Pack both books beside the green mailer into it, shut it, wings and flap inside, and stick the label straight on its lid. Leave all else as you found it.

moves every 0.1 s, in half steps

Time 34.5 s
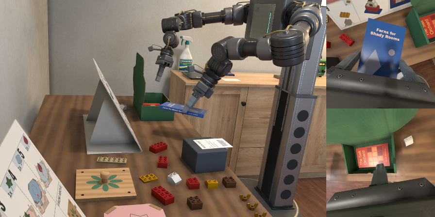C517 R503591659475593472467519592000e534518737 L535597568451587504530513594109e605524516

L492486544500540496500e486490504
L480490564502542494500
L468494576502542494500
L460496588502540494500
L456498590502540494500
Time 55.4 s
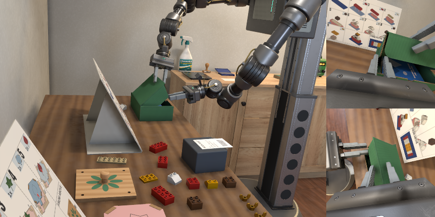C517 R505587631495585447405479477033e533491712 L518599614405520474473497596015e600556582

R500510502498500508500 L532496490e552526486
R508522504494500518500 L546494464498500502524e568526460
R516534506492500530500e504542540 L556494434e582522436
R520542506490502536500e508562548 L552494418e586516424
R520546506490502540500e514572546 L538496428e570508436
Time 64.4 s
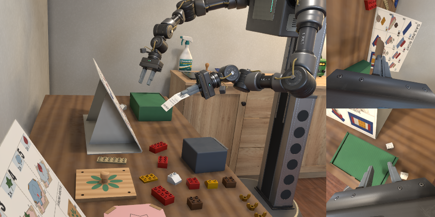C517 R486595655472586459417500556040e535503729 L528586580413542473460409487000e634558551

L446502606500502500500e436532598
L446502606e440526600
L448500604500502500500e440518600
L448500606e442510600
L448502606
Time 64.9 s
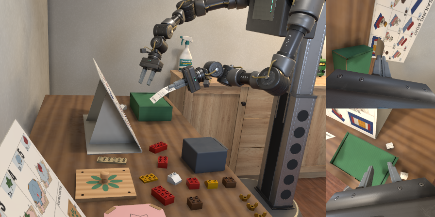C517 R486595655472586459417500556040e535503729 L515586605413542474460409488000e620564575

L446500606
L446500608
L446500608500502500500
L446500606
L450502600
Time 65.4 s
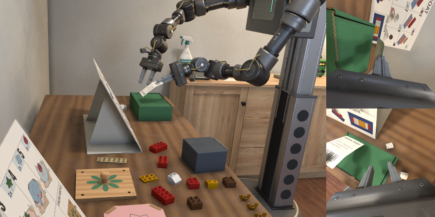C517 R486595655472586458417500556040e535503729 L502586631413542475460409489000e607561601

L468500566
L488500530
hold
hold
hold
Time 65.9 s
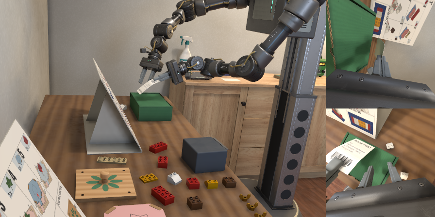C517 R486595655472586459417500556040e535503729 L499586637413542475460409488000e603558610

hold
R500502494500496500497 L506526502500502498500
R502504486500490498493 L512550504e510508496
R504504476500482498500 L514560502e508506494
R504502468500476500497 L508546502502502500500e502502496
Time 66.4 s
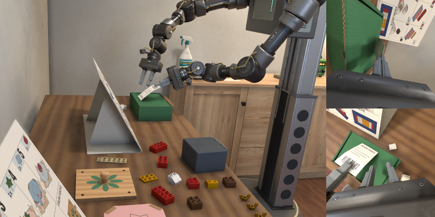C517 R487596652476587456413501550029e535504727 L501595637413542476459409489000e605559609

R504504456500474502500 L508536502e500500496
R506510446500474500500 L512532504e504502498
R512518438500474500500 L516532506e502502500
R514524432500474500497 L518532504e504502502
R516534432500480500500 L516532504e500500502
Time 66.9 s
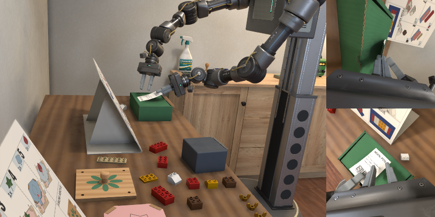C517 R489600638486587452404501530027e537506712 L504603638413543476459410488000e605560609

R514536442500486500500 L510530502500500500510e496498502
R510526464 L504520502500500500509e494498500
R504512486 L502508502
hold
hold
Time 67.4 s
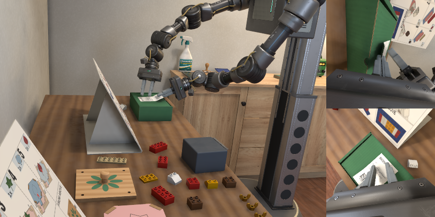C517 R490604632488587452403501525027e541511700 L505606638413543476459410488000e605559609

hold
hold
hold
L500500500
hold
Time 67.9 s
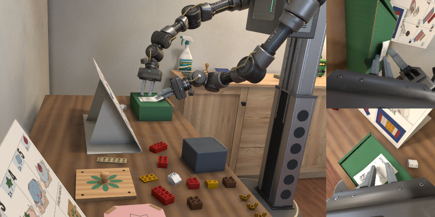C517 R490604632488587452403501526027e541511700 L505606639413543476459410488008e605559609

hold
hold
hold
R500520500
R500536500 L502500500
R502534500 L512500504
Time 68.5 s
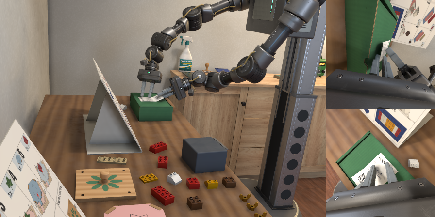C517 R490608632488587451403501526027e543514698 L505606639413543476459410488008e605559609

L528498508
L550496514
R502510500 L562492516500500500513
R506498502 L572486518
R514486504 L572476510500500500530
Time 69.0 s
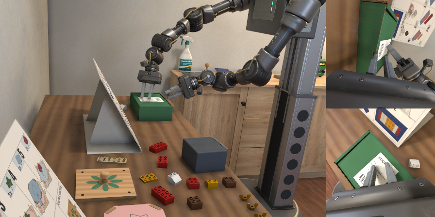C517 R490608632487586451403500526026e543514698 L515605642413543477459410488018e612563608

R538486510 L570466492e544520482
R556490516 L568458476500498500524e558522476
R554512516500500498500 L566454460e570524474
R530524508 L564452456498498502523e578522476
R510524502502500496500 L560452450e584520480
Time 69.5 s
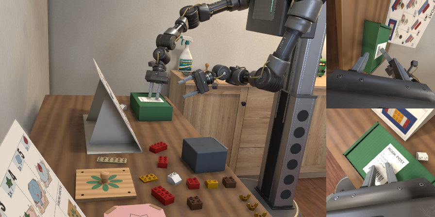C517 R500608635488587452403501526027e540512710 L533595637413543477458410488073e626568602

R500512498500498500500 L556454452e584516486
R502512500498498508500 L536470466e558512492
R502510500494500518500 L512488484e526506498
R502510500496500516500
hold
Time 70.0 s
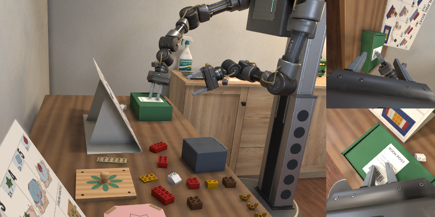C517 R500608635480584449404493526027e539513714 L541588630413543476459410489077e637570600

hold
hold
hold
hold
L496500500
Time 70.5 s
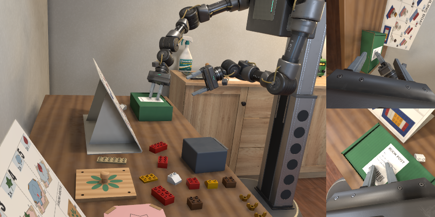C517 R500608635480584449404493526026e539513714 L541589630413542476459409489077e637570600

hold
hold
hold
R500486500
R502460504502500500512
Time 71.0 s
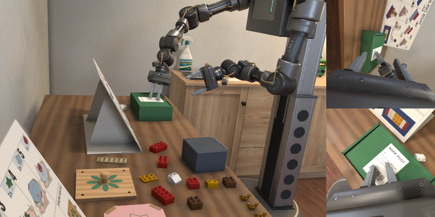C517 R500607635480584450404493525027e539513715 L541589630413542476459409489077e637570600

R508438518500500500500
R520436542500500500528
R530440560
R534442572500500500525
R536448574
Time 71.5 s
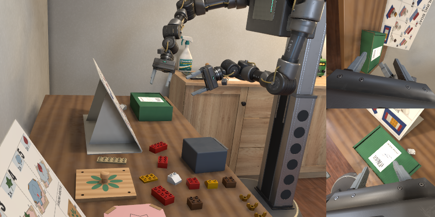C517 R506592647480584450404492526071e535502731 L541588630413542476459409489077e637570600

R536448576500498498519e500454590
R538448576e504452586
R534450570500500500500e508456580
R524468546500500500500
R510486520 L500500500
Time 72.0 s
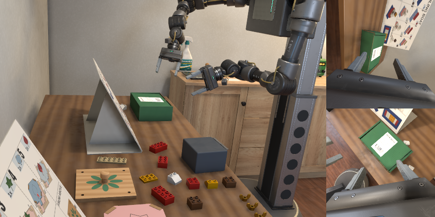C517 R513582662480584449404492526087e536492750 L541588630413542476459409489077e637570600

hold
hold
hold
hold
hold
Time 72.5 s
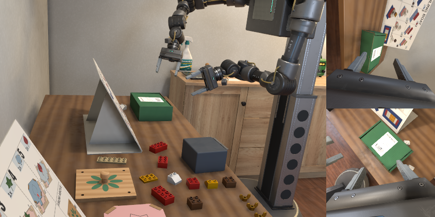C517 R513582662480584450404493525087e536492751 L541589630413542476459409489077e637570600

hold
R500500500
hold
hold
hold
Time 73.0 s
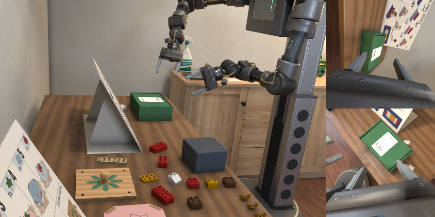C517 R513582662481584450404493525087e536492751 L541589630413542476459409489077e637570600

hold
hold
hold
hold
hold
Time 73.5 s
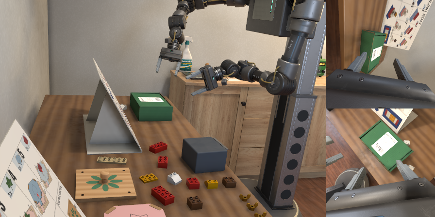C517 R513582662481584450404493525087e536492751 L541589630413542476459409489077e637570600

done
